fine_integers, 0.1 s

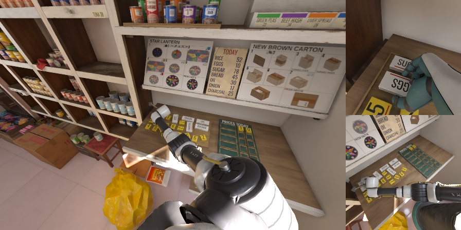R 654 -491 29, 43 19 -88, 45 -90 2, 31, tips 15 15 124, 15 78 125, 7 43 74, -10 40 66, -21 39 60. Base. Head -45 40. Camera 52 -65 660, 54 -54 -65, -71 -71 0
65387,-49090,2875,-28823,-6864,-7315,3073,1499,1506,12389,1470,7819,12520,663,4340,7372,-995,4033,6583,-2106,3890,5965,0,0,0,-7848,6993

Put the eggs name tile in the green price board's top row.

65398,-49053,2365,-28831,-6856,-7322,3098,1432,1493,12387,1473,7829,12520,662,4334,7352,-1000,4031,6579,-2150,3901,5907,0,1,3,-7841,6995
